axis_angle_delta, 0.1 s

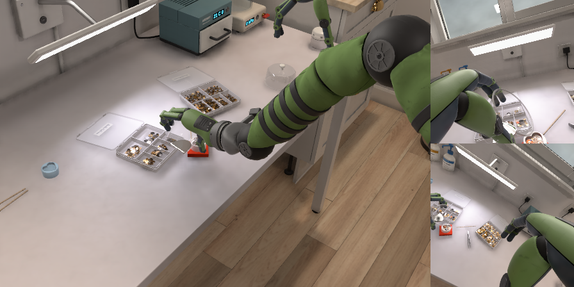R 688 -212 1048, 0 0 -100, 100 0 0, 118, tips 15 -28 141, 23 110 144, 6 110 144. L 843 30 833, 55 -25 -80, -83 -26 -49, 83, tips 15 9 144, 23 -89 144, 6 -88 144. Camera 247 773 1585, 44 -64 -63, -80 -60 4

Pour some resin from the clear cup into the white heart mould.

right position: 0.0 0.0 0.0; rotation: -0.41 -0.86 0.29 0.1
left position: -0.2 -0.6 -0.1; rotation: 0.98 -0.18 0.00 9.2; gripper: 6.8; thumb: 0.0 -0.6 0.2; index: 0.0 0.7 0.0; middle: 0.0 0.3 -0.1
